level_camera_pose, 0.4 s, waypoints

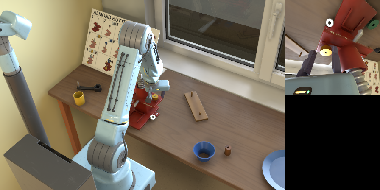R -41 1169 1232, -5 99 12, -100 -4 -6, 45. Camera 1295, -5 68 73, 100 7 0
R490792558495599512400496494045

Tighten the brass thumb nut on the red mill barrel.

R492792555487599504443496418045
